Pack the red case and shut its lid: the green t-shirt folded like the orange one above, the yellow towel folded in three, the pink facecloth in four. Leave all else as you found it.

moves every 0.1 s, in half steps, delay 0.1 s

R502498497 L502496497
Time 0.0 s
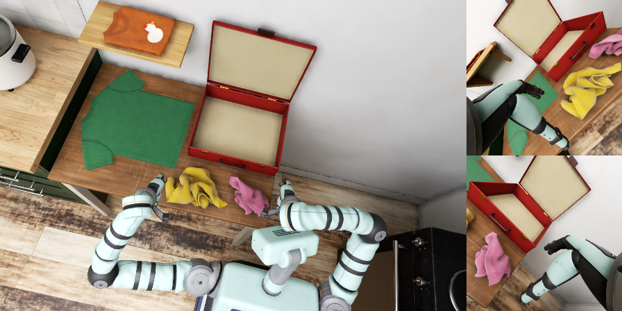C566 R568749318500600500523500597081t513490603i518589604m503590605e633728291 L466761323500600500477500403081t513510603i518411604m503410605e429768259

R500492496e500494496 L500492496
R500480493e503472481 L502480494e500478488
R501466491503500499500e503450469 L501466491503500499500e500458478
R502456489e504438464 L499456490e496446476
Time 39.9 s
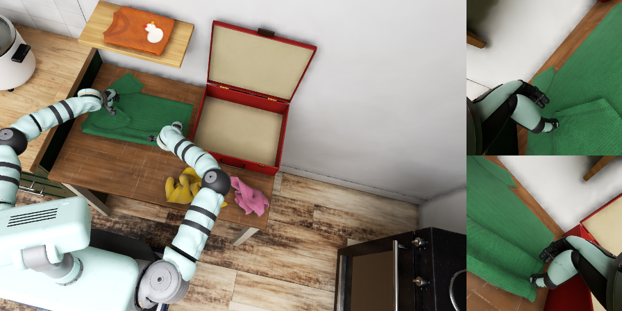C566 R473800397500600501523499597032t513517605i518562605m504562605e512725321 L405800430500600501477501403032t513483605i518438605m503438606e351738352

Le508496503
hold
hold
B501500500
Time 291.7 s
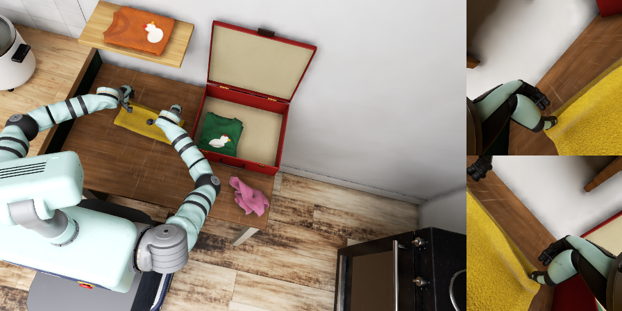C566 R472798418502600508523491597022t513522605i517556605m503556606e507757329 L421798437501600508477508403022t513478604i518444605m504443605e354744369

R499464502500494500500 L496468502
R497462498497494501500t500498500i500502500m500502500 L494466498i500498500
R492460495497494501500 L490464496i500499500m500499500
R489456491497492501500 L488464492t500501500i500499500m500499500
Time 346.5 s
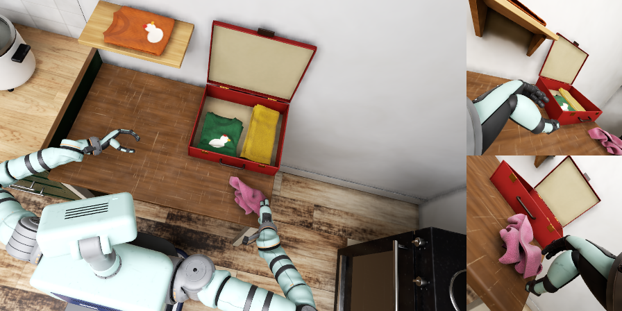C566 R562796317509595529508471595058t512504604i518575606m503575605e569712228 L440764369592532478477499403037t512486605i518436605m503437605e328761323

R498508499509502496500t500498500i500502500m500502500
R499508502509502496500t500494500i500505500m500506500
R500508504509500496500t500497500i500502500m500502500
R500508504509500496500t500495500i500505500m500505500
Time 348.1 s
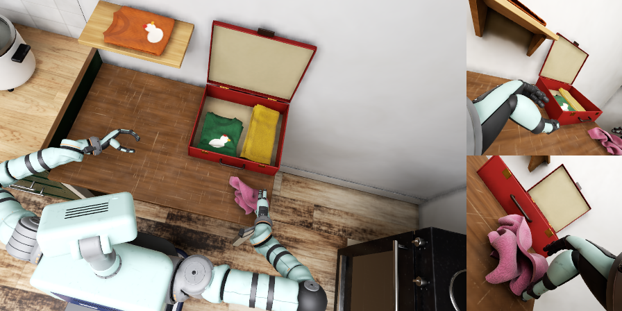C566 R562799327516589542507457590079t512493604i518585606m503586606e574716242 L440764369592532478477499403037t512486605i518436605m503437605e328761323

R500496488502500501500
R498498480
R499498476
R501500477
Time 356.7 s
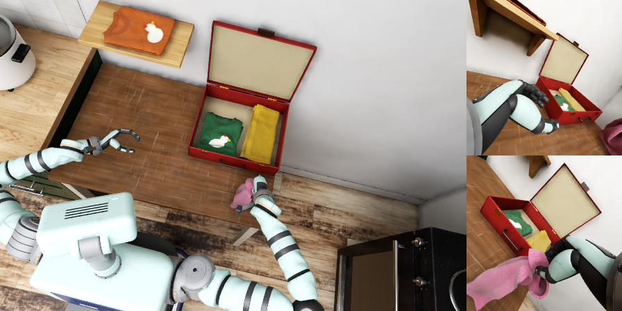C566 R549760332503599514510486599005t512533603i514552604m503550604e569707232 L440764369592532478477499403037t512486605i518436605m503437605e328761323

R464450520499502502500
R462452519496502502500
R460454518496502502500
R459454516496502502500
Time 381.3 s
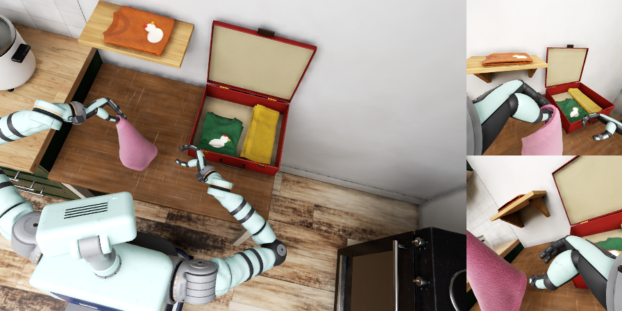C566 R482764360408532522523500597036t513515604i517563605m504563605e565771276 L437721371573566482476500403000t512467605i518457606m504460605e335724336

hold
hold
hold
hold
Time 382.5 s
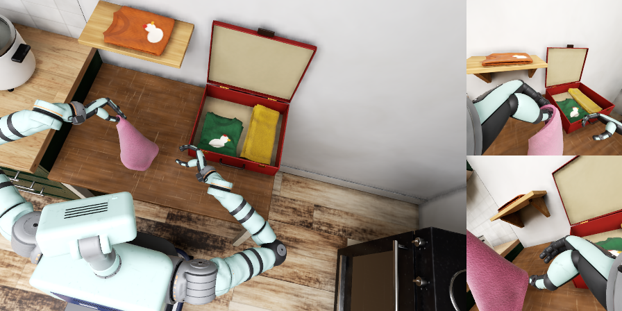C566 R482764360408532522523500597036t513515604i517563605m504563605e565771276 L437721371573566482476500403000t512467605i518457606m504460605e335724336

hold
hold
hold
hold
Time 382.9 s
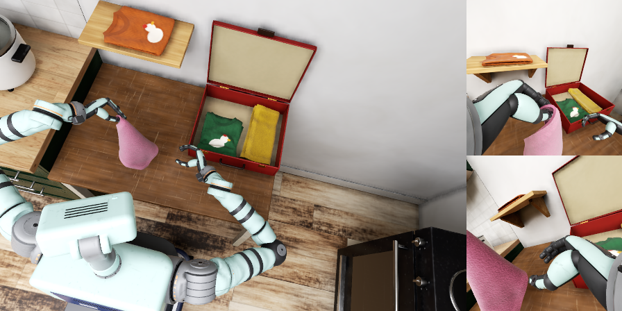C566 R482764360408532522523500597036t513515604i517563605m504563605e565771276 L437721371573566482476500403000t512467605i518457606m504460605e335724336

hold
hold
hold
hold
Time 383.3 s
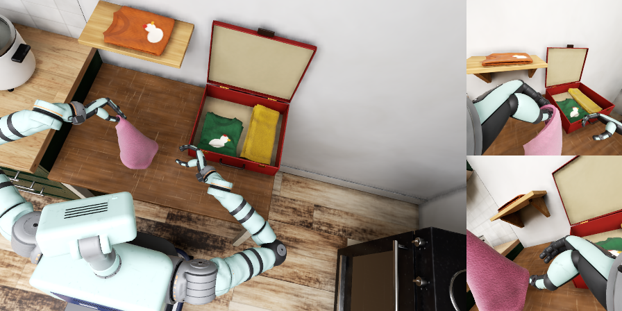C566 R482764360408532522523500597036t513515604i517563605m504563605e565771276 L437721371573566482476500403000t512467605i518457606m504460605e335724336

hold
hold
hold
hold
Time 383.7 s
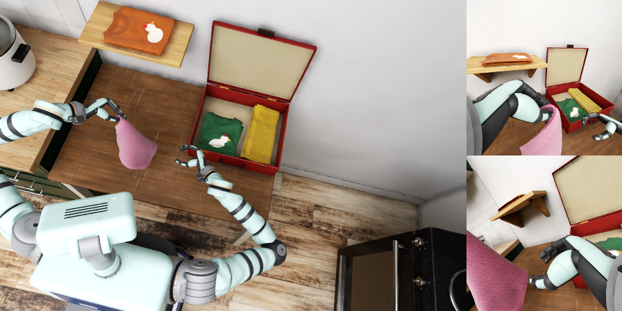C566 R482764360408532522523500597036t513515604i517563605m504563605e565771276 L437721371573566482476500403000t512467605i518457606m504460605e335724336

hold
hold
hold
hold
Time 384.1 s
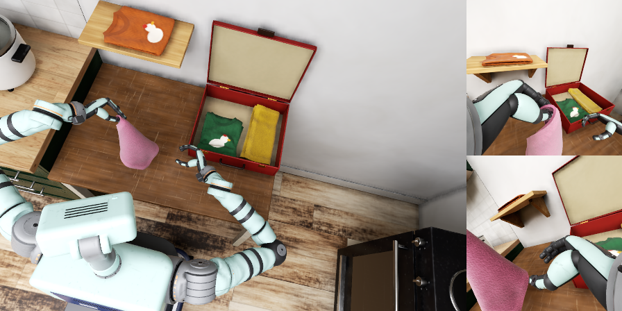C566 R482764360408532522523500597036t513515604i517563605m504563605e565771276 L437721371573566482476500403000t512467605i518457606m504460605e335724336

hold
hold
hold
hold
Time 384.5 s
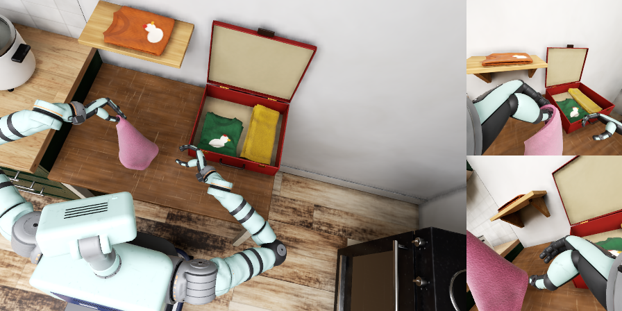C566 R482764360408532522523500597036t513515604i517563605m504563605e565771276 L437721371573566482476500403000t512467605i518457606m504460605e335724336

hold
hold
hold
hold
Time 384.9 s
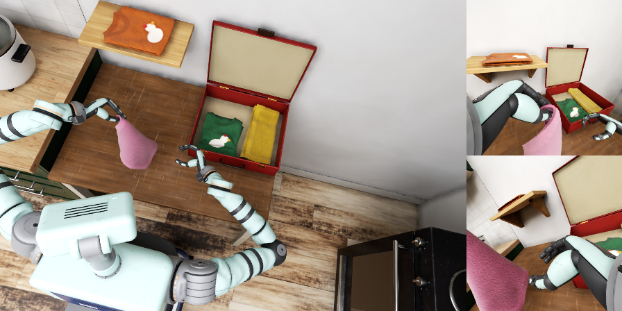C566 R482764360408532522523500597036t513515604i517563605m504563605e565771276 L437721371573566482476500403000t512467605i518457606m504460605e335724336

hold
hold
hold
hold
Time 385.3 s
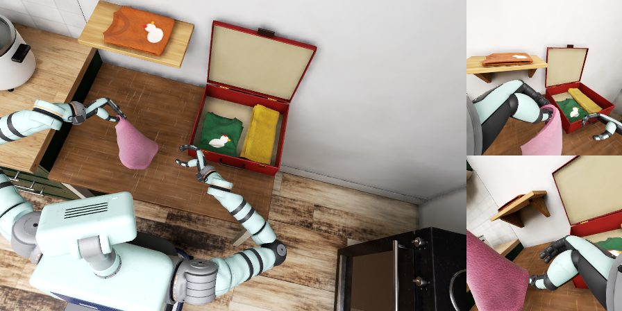C566 R482764360408532522523500597036t513515604i517563605m504563605e565771276 L437721371573566482476500403000t512467605i518457606m504460605e335724336

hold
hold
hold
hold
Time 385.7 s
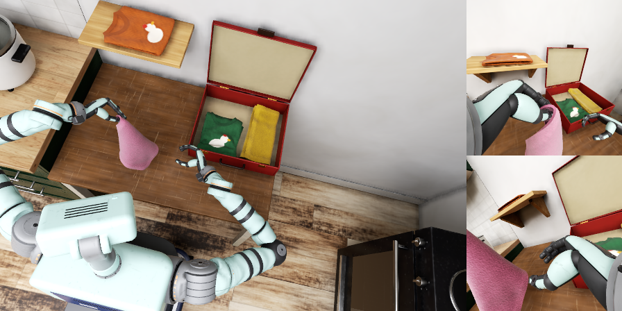C566 R482764360408532522523500597036t513515604i517563605m504563605e565771276 L437721371573566482476500403000t512467605i518457606m504460605e335724336

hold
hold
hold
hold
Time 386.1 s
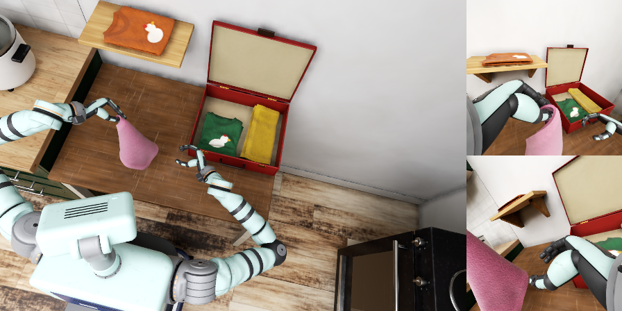C566 R482764360408532522523500597036t513515604i517563605m504563605e565771276 L437721371573566482476500403000t512467605i518457606m504460605e335724336

L500496500498496506500
L498496503498492511500
L498496503499492513500
L498496503499492516500
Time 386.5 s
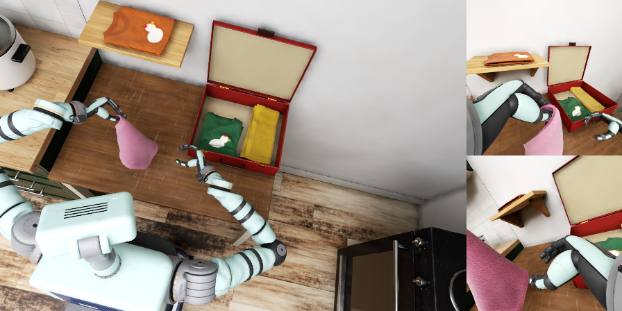C566 R482764360408532522523500597036t513515604i517563605m504563605e565771276 L437721372571569484479498402000t512467605i518457606m504460605e336722337

L498496503498490515500
L498496503499490513500
L498496503499492513500
L498494503498492515500
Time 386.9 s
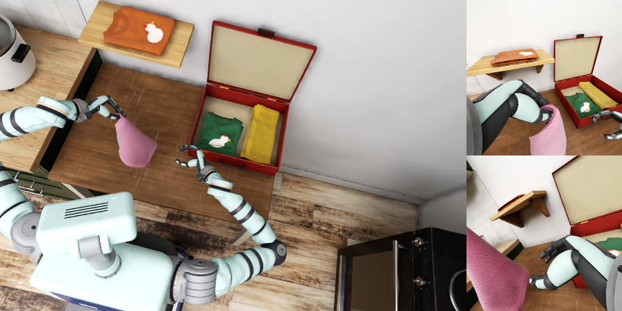C566 R482764360408532522523500597036t513515604i517563605m504563605e565771276 L436721373563577488487495401000t512467605i518457606m504461605e340717339

L498496503498492515500
L498496503500492514500
L499496502500490514500
L499496502499490513500
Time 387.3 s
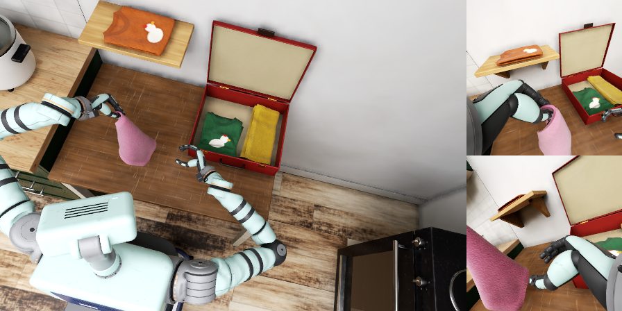C566 R482764360408532522523500597036t513515604i517563605m504563605e565771276 L435721375555583490493492401000t512467605i518457606m504461605e343714341

L498496503499492513500
L498496503498492515500
L500496504498490515500
L499496502499492513500
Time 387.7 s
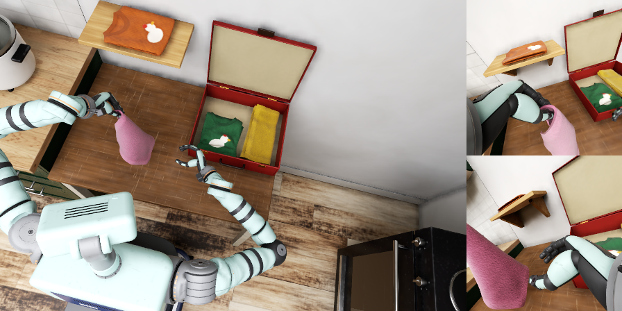C566 R482764360408532522523500597036t513515604i517563605m504563605e565771276 L435721376547588492501491400000t512467605i518457606m504461605e347710343

L499496502498492515500
L498496503498492515500
L500496504496494514500
L500496504493494515500
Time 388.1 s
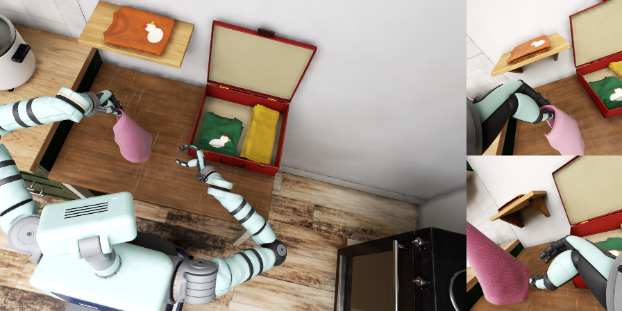C566 R482764360408532522523500597036t513515604i517563605m504563605e565771276 L434721377537593493508489401000t512467605i518457606m504461604e351706344

L498496503495494516500
L498496503496494514500
L498496503494494513500
L498496503493494515500
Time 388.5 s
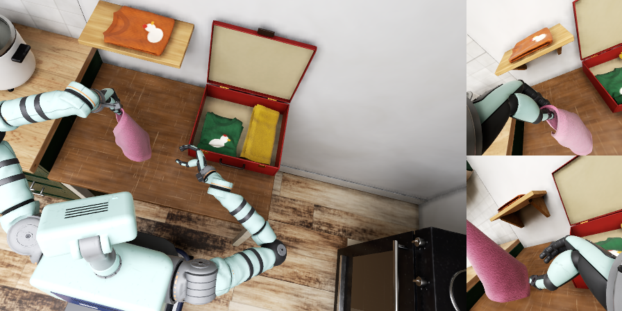C566 R482764360408532522523500597036t513515604i517563605m504563605e565771276 L434721379526596490515485402000t512467605i518457606m504462604e357701345

L501496503495496516500
L501496503496496514500
L498498503496494514500
L498496503495494516500
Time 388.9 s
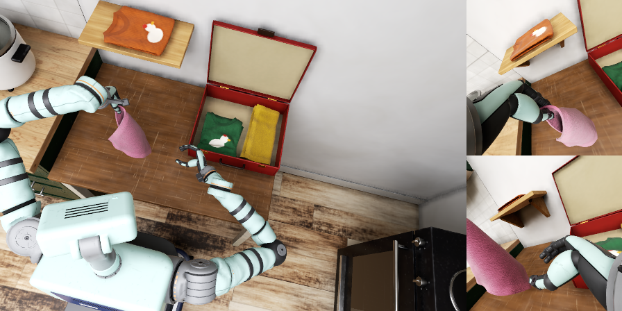C566 R482764360408531522524500597036t513515604i517563605m504563605e565771276 L434721380516598486520483403000t512467605i518457606m504462604e363697345

L498496503493494515500
L498498503494494513500
L498498503496494514500
L498496503495494516500
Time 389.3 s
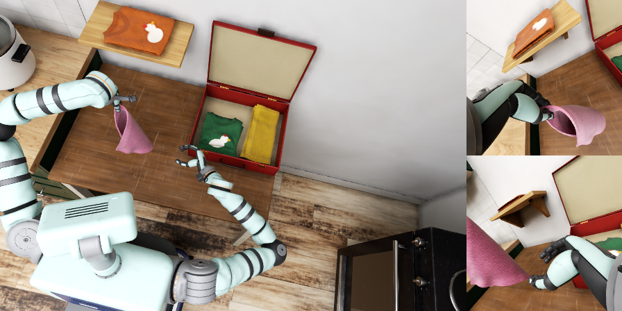C566 R482764360408531522523500597036t513515604i517563605m504563605e565771276 L433721381505598482526481405000t511467605i518458606m504462604e368693345

L500496504495494516500
L501496503496494514500
L499498502496496514500
L499498502494496513500
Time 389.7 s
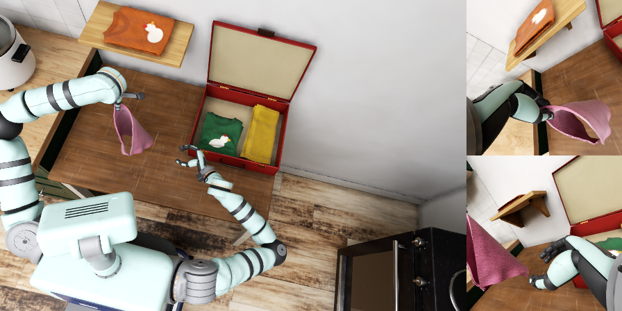C566 R482764360408531522523500597036t513515604i517563605m504563605e565771276 L433721382495597477532480407000t511467605i518458606m504462604e374689345

L497496501497496508500
hold
hold
hold
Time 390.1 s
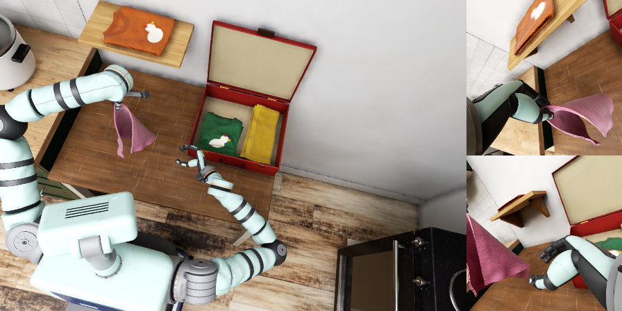C566 R482764360408531522523500597036t513515604i517563605m504563605e565771276 L433721383490596475535480409000t512467605i518458605m504462604e376688344

hold
L497498498
hold
L497498498
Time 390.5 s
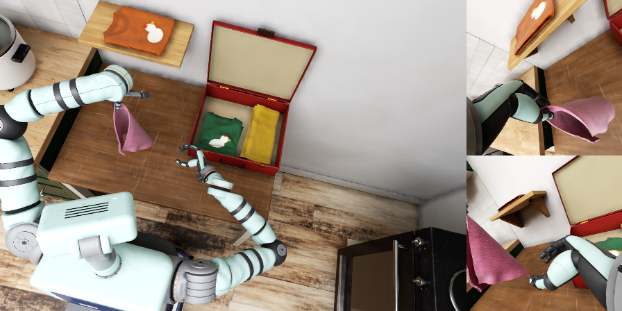C566 R482764360408531522523500597036t513515604i517563605m504563605e565771276 L432721383491597476535480409000t512467605i518458605m504462604e376688344

hold
hold
hold
hold
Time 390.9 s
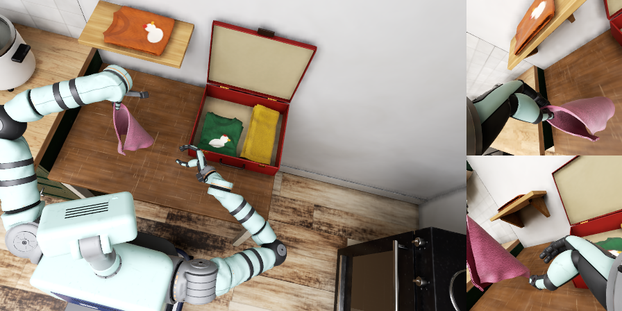C566 R482764360408531522523500597036t513515604i517563605m504563605e565771276 L432721383491597476535480408000t512467605i518458605m504462604e376688344

hold
hold
hold
hold
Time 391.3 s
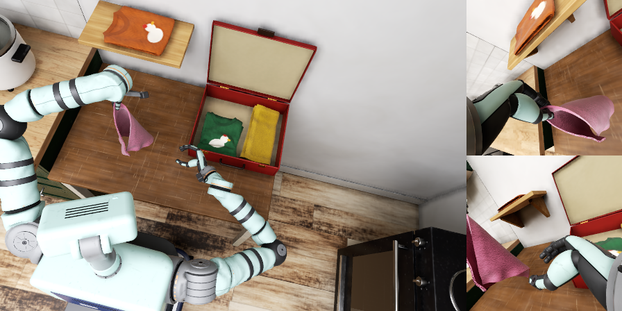C566 R482764360408531522523500597036t513515604i517563605m504563605e565771276 L432721383491597476535480408000t512467605i518458605m504462604e376688344

hold
hold
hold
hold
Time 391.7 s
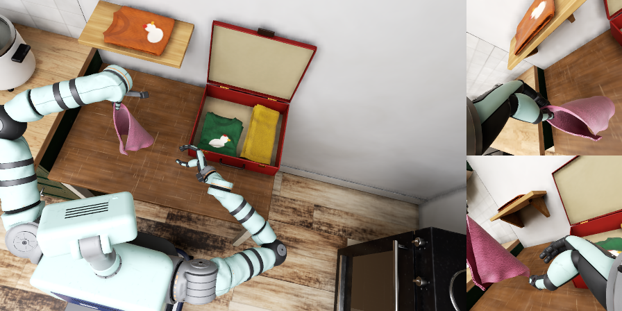C566 R482764360408531522523500597036t513515604i517563605m504563605e565771276 L432721383491597476535480408000t512467605i518458605m504462604e376688344

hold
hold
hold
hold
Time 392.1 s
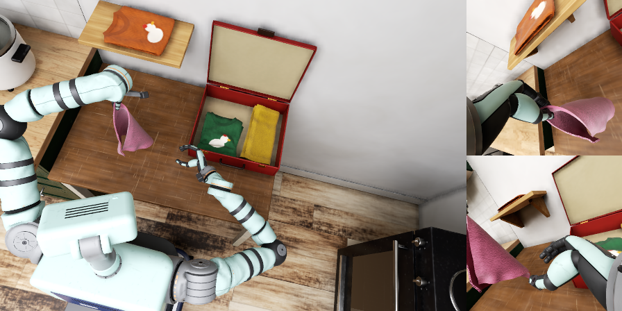C566 R482764360408531522523500597036t513515604i517563605m504563605e565771276 L432721383491597476535480408000t512467605i518458605m504462604e376688344

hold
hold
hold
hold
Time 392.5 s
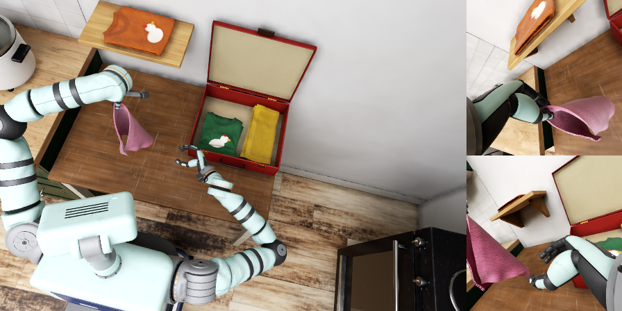C566 R482764360408531522523500597036t513515604i517563605m504563605e565771276 L432721383491597476535480408000t512467605i518458605m504462604e376688344

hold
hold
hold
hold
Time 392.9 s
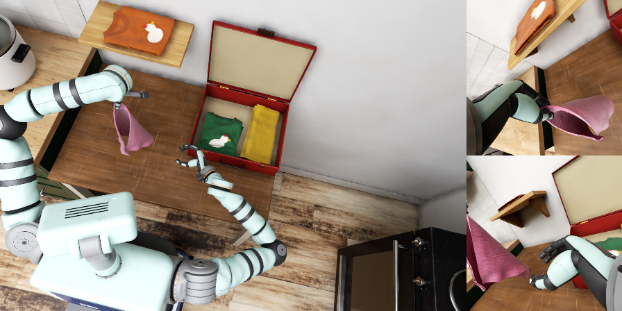C566 R482764360408531522523500597036t513515604i517563605m504563605e565771276 L432721383491597476535480408000t512467605i518458605m504462604e376688344

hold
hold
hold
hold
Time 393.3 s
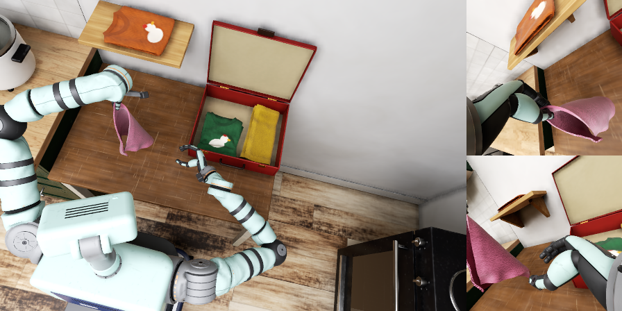C566 R482764360408531522523500597036t513515604i517563605m504563605e565771276 L432721383491597476535480408000t512467605i518458605m504462604e376688344

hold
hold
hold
Re510478506
